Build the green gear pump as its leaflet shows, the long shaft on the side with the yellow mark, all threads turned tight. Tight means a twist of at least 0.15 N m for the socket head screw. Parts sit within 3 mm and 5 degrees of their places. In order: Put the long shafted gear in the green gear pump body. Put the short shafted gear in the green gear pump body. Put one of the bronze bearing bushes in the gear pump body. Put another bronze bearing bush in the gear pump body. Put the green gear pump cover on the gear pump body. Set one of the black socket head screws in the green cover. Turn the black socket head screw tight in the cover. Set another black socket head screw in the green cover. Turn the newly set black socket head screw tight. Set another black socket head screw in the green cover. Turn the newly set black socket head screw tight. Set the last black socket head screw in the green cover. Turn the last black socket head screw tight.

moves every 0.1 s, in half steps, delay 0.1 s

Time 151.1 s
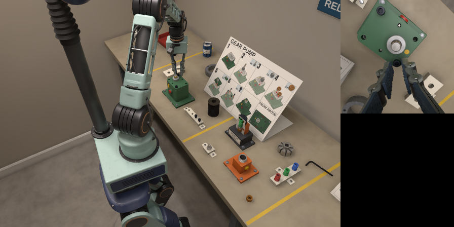C546 R497707527500600500400500502018e479591455

R496500499501430501500
hold
hold
R501500501500500500500
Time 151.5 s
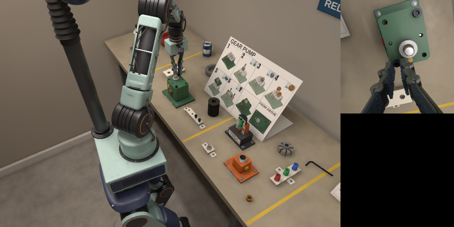C546 R497707527500600500413500451012e483591453

hold
R501500501500508500500
R503500503500550500500
R506500503500594500500
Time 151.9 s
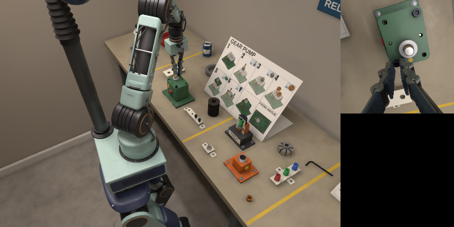C546 R497707527500600500412500453012e482591454

R507500501499616499500
R508500500499618499500
R508500500500618500500
R508500497500618500500
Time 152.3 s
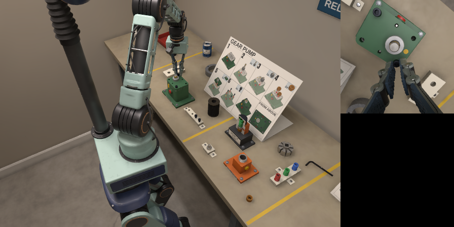C546 R498707527500600500409500540012e476591456

R507500496499618499500
R507500496499610499510
R506500497499570499507
R501500499500524500500
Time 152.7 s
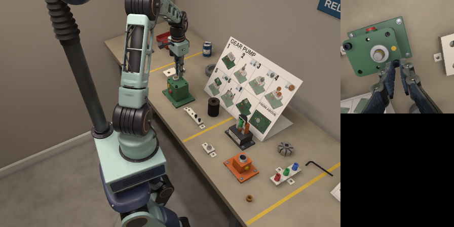C546 R499707526500600500461500592013e472591457

hold
R499500499500490500500
R499500501500450500500
R496500504500406500500
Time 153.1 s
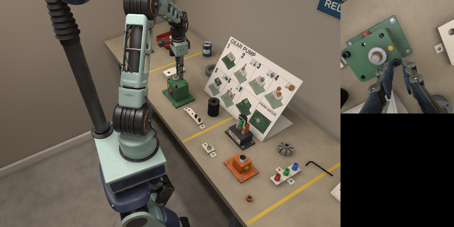C546 R499707526500600500469500595019e472591457

R496500504500386500500
R496500504501382499500
R493500504501380499500
R493500502500384500500e518502496
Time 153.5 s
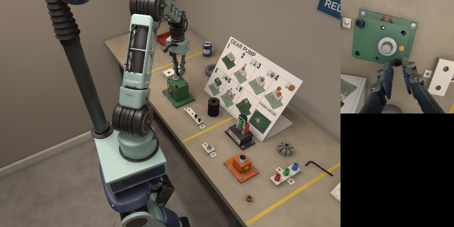C546 R498707527500600500410500544019e477591455

R493500499500382500500
R493500499500390500481
R496500499500434500500
R497502500500478500500
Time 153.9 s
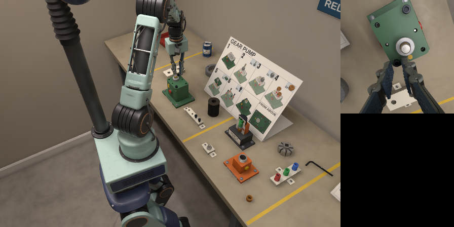C546 R497707527500600500411500455016e482591454

R501500501500496500500
hold
hold
R501500501500510500500
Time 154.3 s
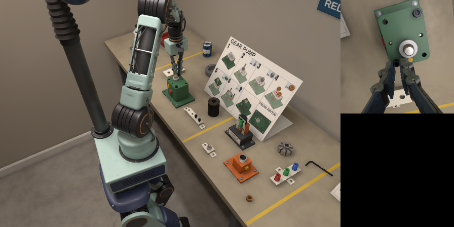C546 R497707527500600500413500451011e482591454

R504500501500550500500
R507500501500594500500
R507500501500612500500
R508502500500616500500
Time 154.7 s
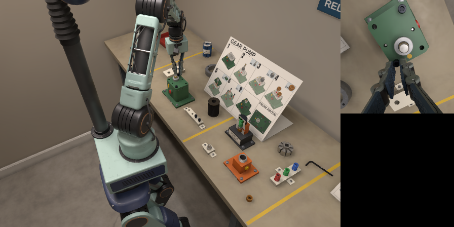C546 R497707527500600500400500496011e479591455

R507502498500620500500
R508502497500616500500
R507502496500618500500
R506502494499610499500
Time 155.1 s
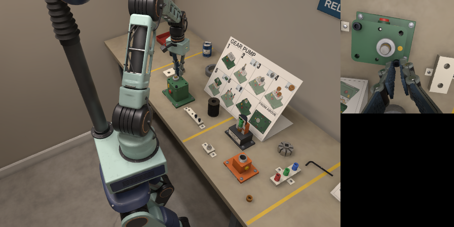C546 R499707527500600500427500568011e475591456

R506500497499570499500
R503500500
hold
hold
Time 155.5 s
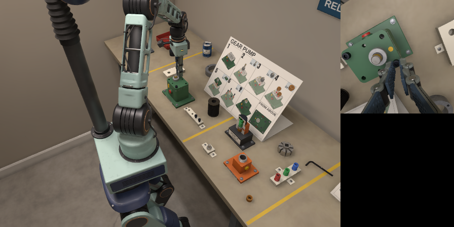C546 R499707526500600500471500596011e472590457

R503500500500500500510
R503500500500500500507
hold
hold
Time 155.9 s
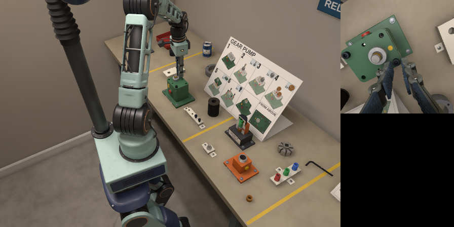C546 R500707526500600500472500596018e472590457

R499502501500472500500
R497502503500424500500
R496500504500394500500
R494500506500384500500
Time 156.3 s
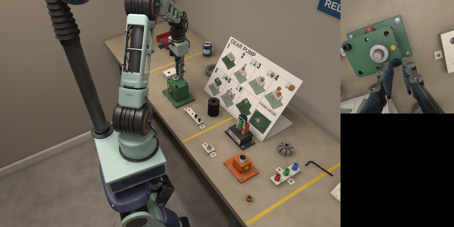C546 R499707526500600500447500585018e474591456

R496500504500382500500
R494500503500384500500e518500493
R493500502501382501500
R493500499501380501500
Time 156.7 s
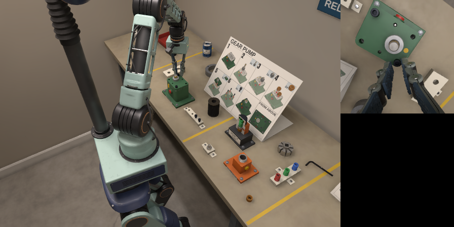C546 R498707527500600500401500514018e479591455

R497500497501410499481
R497500500500458500500
hold
hold
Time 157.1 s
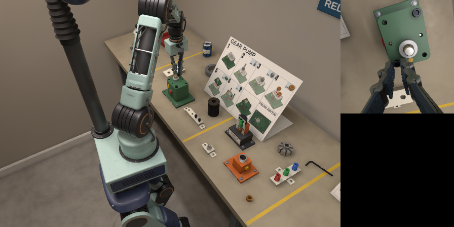C546 R497707527500600500413500450012e483591454

hold
hold
R501500501501528499500
R506500503501576499500
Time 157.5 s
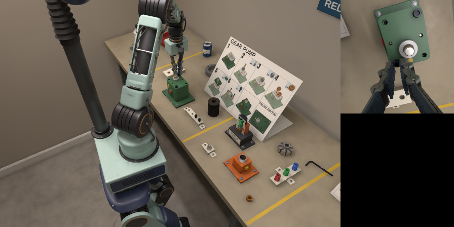C546 R497707527500600499413499451011e483591454

R507500501500608500500
R507500501500616500500
R508500500499616499500
R507500498499618499500
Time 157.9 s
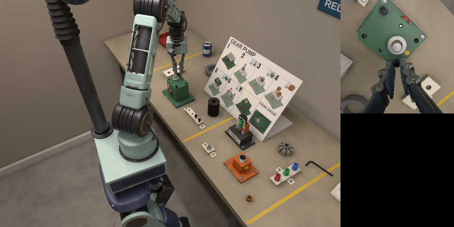C546 R498707527500600500405500530011e477591456

R508500497499618499500
R507500496500618500500
R506500497499590499510
R504500499499544499507
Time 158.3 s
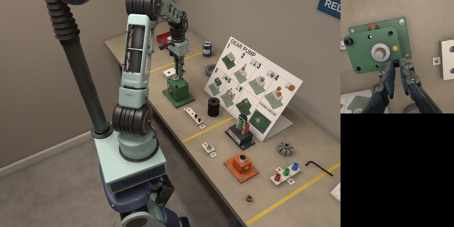C546 R499707526499600500454500589011e473591457

hold
hold
R499500501501472499500
R497500503501424499500
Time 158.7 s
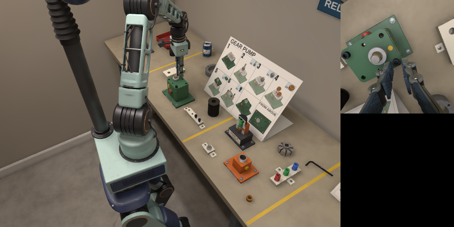C546 R499707526500600500469500595019e472591457

R496500504500392500500
R496500504500384500500
R494500503500384500500e520502497
R493500502500380500500
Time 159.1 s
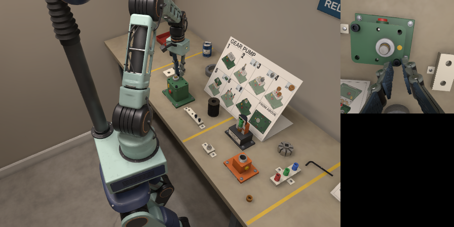C546 R499707527500600500416500555019e476591456

R493500502500382500500
R493500499500382500500
R496500499500410500481
R497500500500458500500
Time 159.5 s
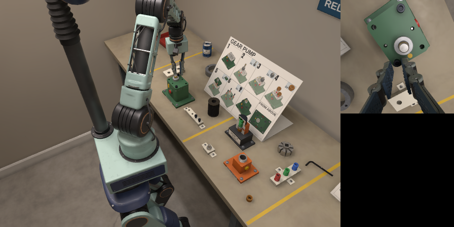C546 R497707527501600500408500460019e482591454

hold
R501500501501500501500
hold
hold
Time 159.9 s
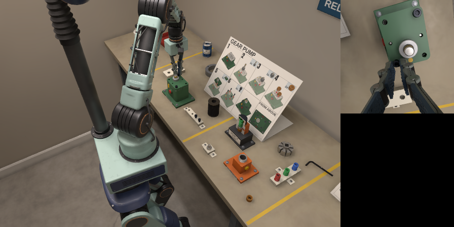C546 R497707527500600500413500451012e483591454

R501500501500528500500
R506500503499574499500
R507500501499606499500
R508500500500616500500
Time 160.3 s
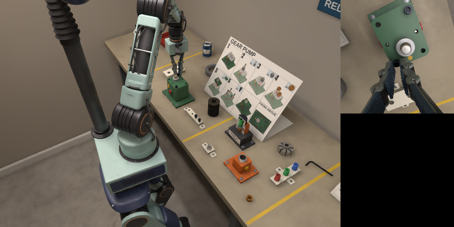C546 R497707527500600500403500475011e481591454

R508500500500618500500
R507500498499616499500
R508500497499620499500
R507500496499620499500
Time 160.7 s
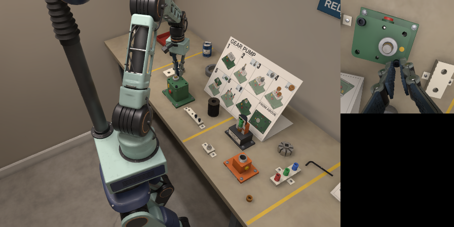C546 R498707527499600500419500559011e476591456

R506500497499590499510
R504500499500542497507
hold
R499500499500500500500
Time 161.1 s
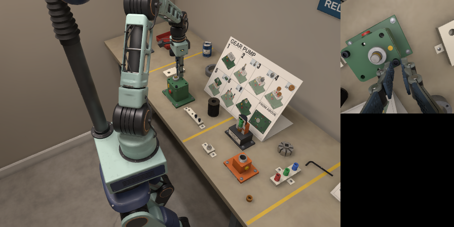C546 R499707526500600500471500596019e472591457

R497500500500474500500
R497500503500426500500
R496500504500392500500
R496500504500382500500
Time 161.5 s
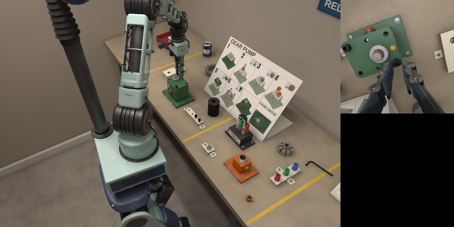C546 R499707526500600500448500585019e473590456

R494500503500382500500e521502495
R494500503500382500500
R493500502500382500500
R493500499500382500500
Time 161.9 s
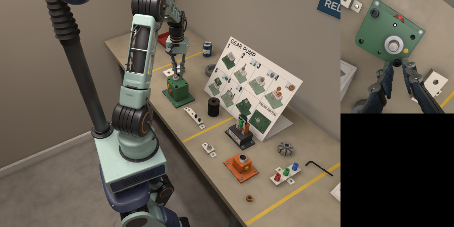C546 R498707527500600500401500513019e478591455

R494500497500408500481
R497500500500456500500
hold
hold
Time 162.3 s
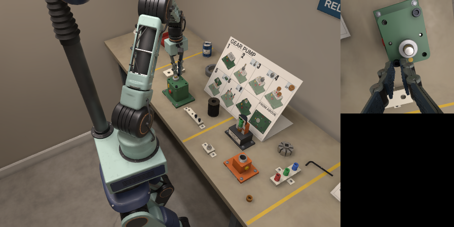C546 R497707527500600500413500451012e483591454

hold
R501500501501500501500
R501500501501526501500
R506500503500574500500
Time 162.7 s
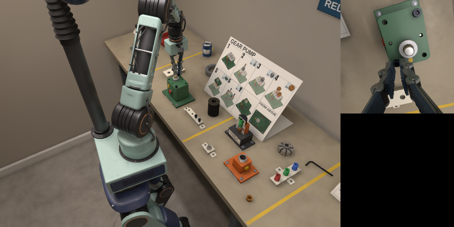C546 R497707527500600500413500451011e483591454

R507500501499608499500
R508500500500616500500
R508500500500618500500
R507500498499618499500
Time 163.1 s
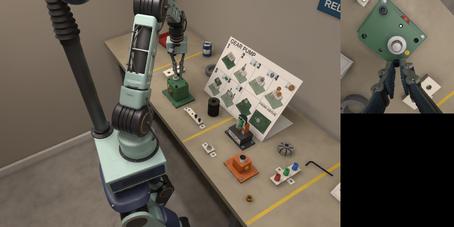C546 R498707527500600500404500529011e477591455

R508500497499618499500
R507500496499616499500
R506500497499590499500
R504500499499544499500
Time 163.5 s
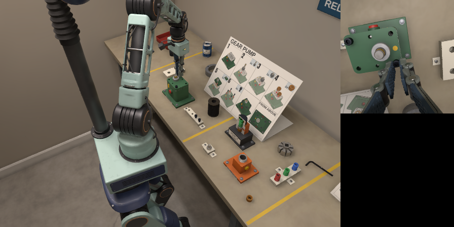C546 R499707526499600500461500592011e472591457

hold
R503500500501500499500
hold
hold
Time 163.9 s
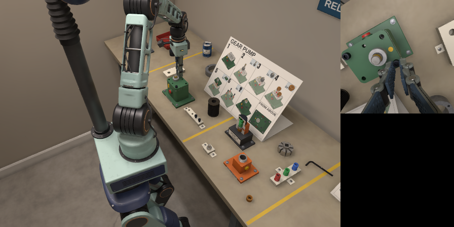C546 R499707526500600500472500596011e472591457

R503500500500498500510
R503500500500498500507
hold
hold
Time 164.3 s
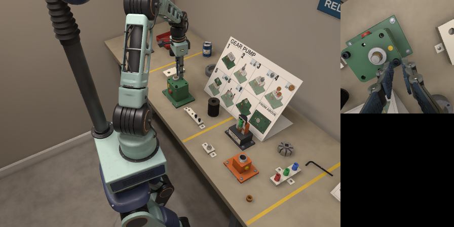C546 R499707526500600500471500596018e472591457

R499500501500474500500
R499500504500426500500
R497500506500392500500e517502497
R496500504501384499500
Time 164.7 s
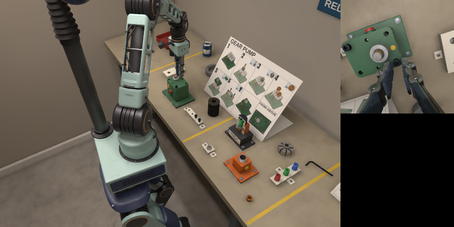C546 R499707526500600500447500585018e474591456

R493500504501382499500
R493500502500382500500
R493500502500382500500
R493500499500382500500
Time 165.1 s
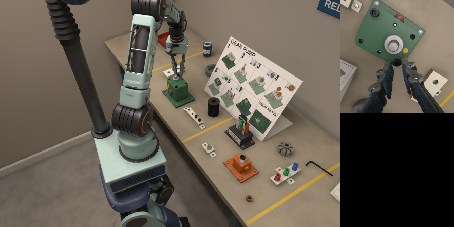C546 R498707527500600500400500502018e480591455

R494500497500410500481
R499500499500458500500
hold
R501500501
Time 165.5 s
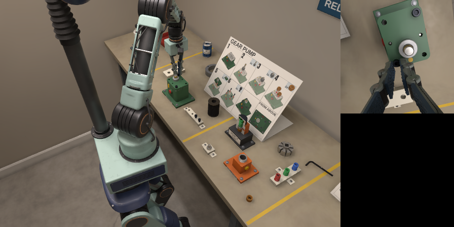C546 R497707527500600500413500451012e483591454

hold
hold
R501500501500526500500
R506500503500574500500
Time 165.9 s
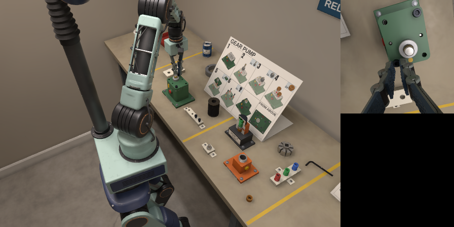C546 R497707527500600500412500453011e482591454

R507500501500606500500
R508500500500616500500
R508500500500616500500
R508500497499618499500
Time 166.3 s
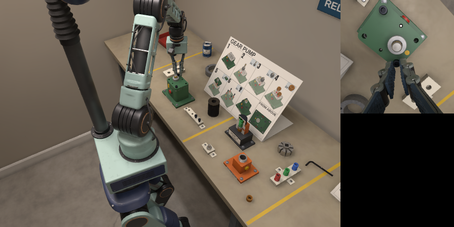C546 R498707527500600500402500519011e478591455

R508500497499618499500
R507500496499618499500
R506500497499590499510
R504500499499544499507
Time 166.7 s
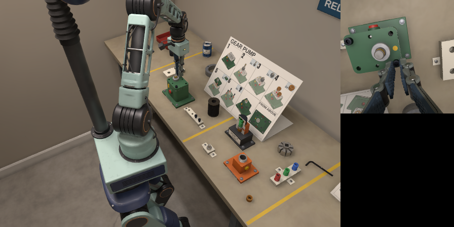C546 R499707526499600500453500588011e473591457

hold
hold
R497500500500472500500
R497500503500426500500
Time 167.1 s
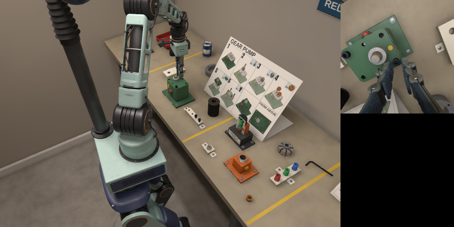C546 R499707526500600500471500596019e472591457

R497500506501392499500
R496500504501384501500e520500494
R493500504501382501500
R493500502500382500500
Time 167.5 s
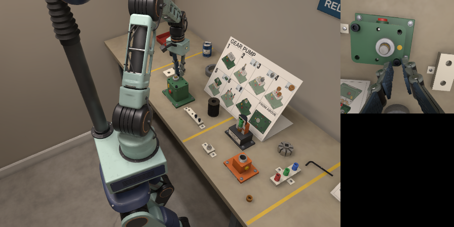C546 R498707527500600500411500545019e477591456

R493500502500382500500
R493500499500382500500
R496500499500408500481
R497500500500456500500
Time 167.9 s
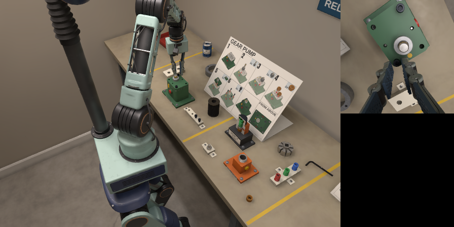C546 R497707527500600500408500460019e482591454

hold
R501500501
hold
hold
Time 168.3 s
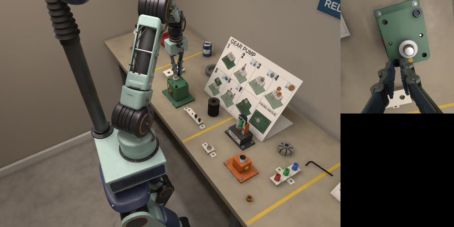C546 R497707527500600500413500451012e483591454

R501500501500528500500
R506500503500574500500
R507500501500606500500
R508500500500618500500
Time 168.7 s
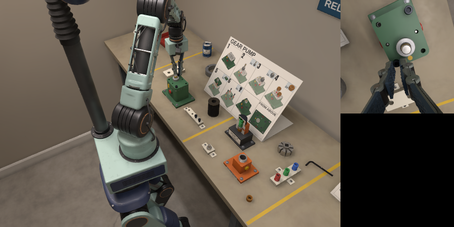C546 R497707527500600500401500485011e480591455

R508500500500618500500
R508500497499618499500
R507500496499618499500
R507500496499620499500
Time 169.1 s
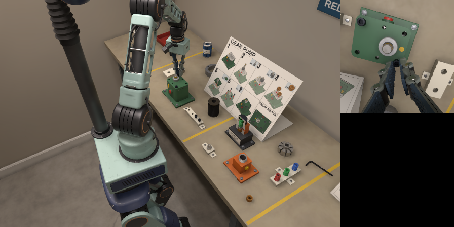C546 R498707527499600500419499559011e476591456

R506500497499592499510
R504500499499542499507
hold
hold
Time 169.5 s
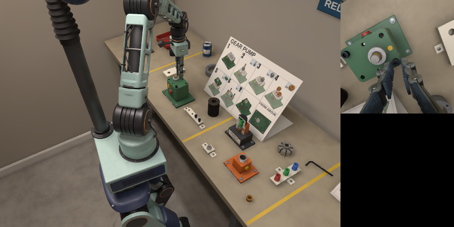C546 R500707526500600500471500596019e472591457

R497500500500474500500
R497500503500428500500
R497500506501396499500
R496500504500386500500
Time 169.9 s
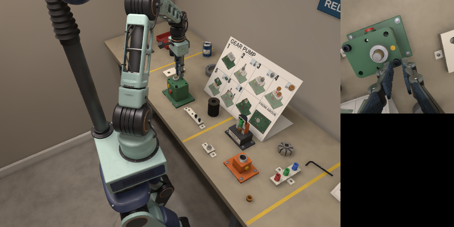C546 R499707526500600500439500580019e475591456

R494500503500386500500
R494500503500386500500e520500494
R493500502500384500500
R493500499500384500500
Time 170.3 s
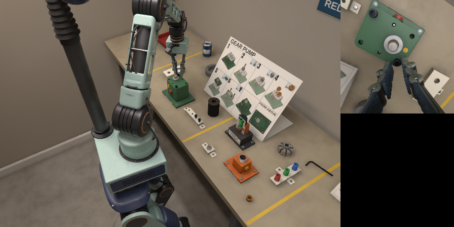C546 R498707527500600500401500517019e478591455

R496500499501412501481
R499500499501458501500
R499500499500490500500
hold
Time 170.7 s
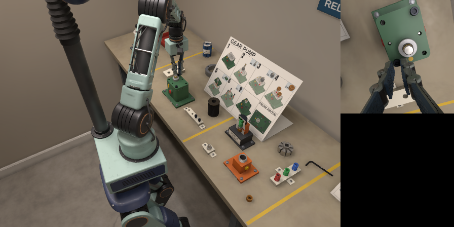C546 R497707527500600500411500455012e483591454

hold
hold
R503500500500526500500
R506500503500570500500
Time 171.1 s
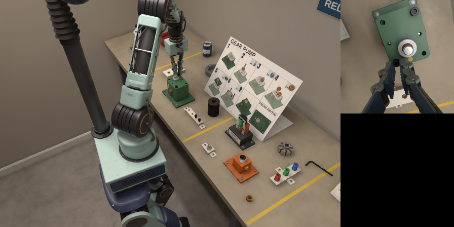C546 R497707527500600500411500455011e482591454

R507500501500600500500
R508500500500610500500
R507500498499612499500
R508500497499612499500
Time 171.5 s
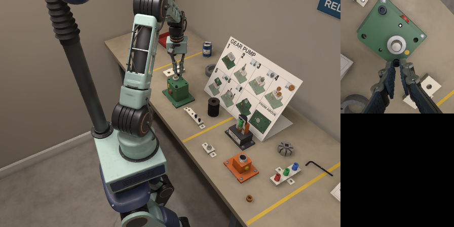C546 R498707527500600500402500520011e478591455

R507500496500610500500
R507500496500612500500
R504500496499586499500
R504500499499540499500
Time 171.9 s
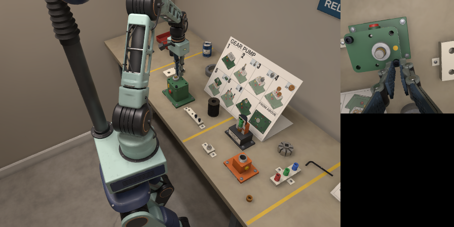C546 R499707526499600501450499587011e473590456

hold
R503500500500502500500
hold
R503500500500502500510
R503500500500500500508
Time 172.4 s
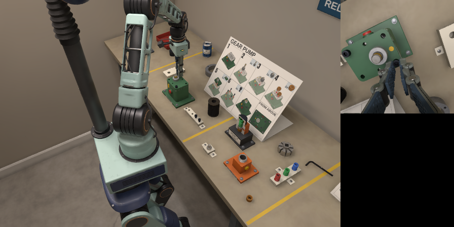C546 R499707526500600500466500594011e472590457

hold
hold
R497502500500478500500
R496502501500442500500
